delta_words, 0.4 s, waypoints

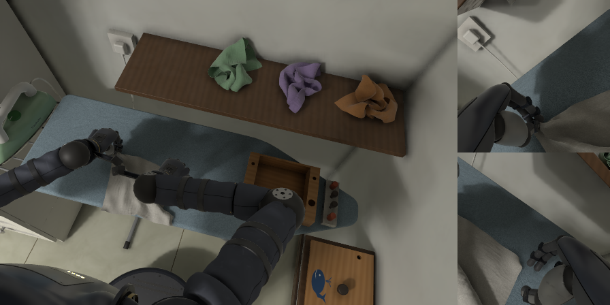R -118 885 366, 0 100 -1, 36 1 93, 31, tips 15 24 124, 24 70 125, 6 70 126, -10 40 66, -22 39 60. L -312 919 482, 2 100 8, -21 8 -97, 0, tips 13 -47 121, 23 -53 125, 6 -53 125, -10 -43 56, -22 -42 51. Base. Camera 1833, 6 88 47, 100 -7 0

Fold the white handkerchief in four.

R left 5 down 25 away 27 cw 6 close 1t500500500i500500500m500501500r500500500l500499499 L right 0 tipaway 0t507467479i495519490m499519489r500500500l500500500 B500500500
